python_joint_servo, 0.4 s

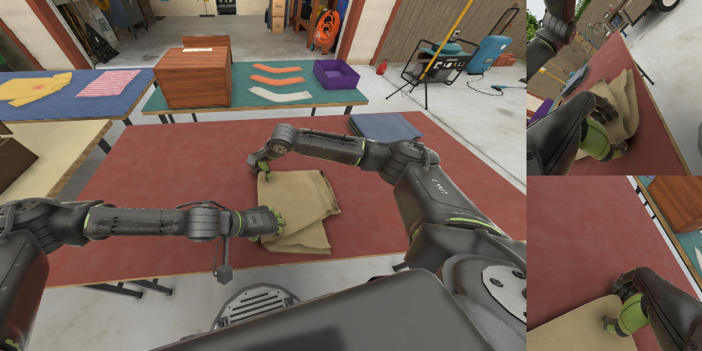R joints 70 39 -80 99 58 -66 35, 514 -118 799, -13 -7 -99, 88 44 -15, 42, tips 15 18 124, 21 74 125, 4 75 125, -13 75 122, -27 76 109. L joints 73 28 -102 126 43 -38 23, 285 -80 801, 11 -20 -97, -1 98 -20, 43, tips 14 -16 124, 21 -75 126, 4 -75 125, -12 -75 122, -28 -77 109. Torso joints 344. Base. Head -14 50. Camera 96 -18 1308, 62 -16 -77, -24 -97 0
right.servo_j([1.218, 0.681, -1.394, 1.727, 1.012, -1.153, 0.619])
right.gripper.move(0.042)
right.move_thumb(0.015, 0.018, 0.124)
right.move_index(0.021, 0.074, 0.125)
right.move_middle(0.004, 0.075, 0.125)
right.move_ring(-0.013, 0.075, 0.122)
right.move_little(-0.027, 0.076, 0.109)
left.servo_j([1.279, 0.482, -1.784, 2.204, 0.743, -0.665, 0.403])
left.gripper.move(0.043)
left.move_thumb(0.014, -0.016, 0.124)
left.move_index(0.021, -0.075, 0.126)
left.move_middle(0.004, -0.075, 0.125)
left.move_ring(-0.012, -0.075, 0.122)
left.move_little(-0.028, -0.077, 0.109)
torso.move(0.344)
base.move(0.000, 0.000, 0.000)
head.move(-0.244, 0.873)

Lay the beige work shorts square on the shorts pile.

right.servo_j([1.215, 0.696, -1.393, 1.750, 1.009, -1.157, 0.627])
right.gripper.move(0.035)
right.move_index(0.021, 0.067, 0.125)
right.move_middle(0.004, 0.067, 0.125)
right.move_ring(-0.013, 0.066, 0.122)
right.move_little(-0.027, 0.067, 0.109)
left.servo_j([1.264, 0.468, -1.780, 2.188, 0.730, -0.661, 0.407])
left.gripper.move(0.037)
left.move_thumb(0.015, -0.016, 0.124)
left.move_index(0.021, -0.066, 0.126)
left.move_middle(0.004, -0.067, 0.126)
left.move_ring(-0.012, -0.065, 0.122)
left.move_little(-0.028, -0.068, 0.109)
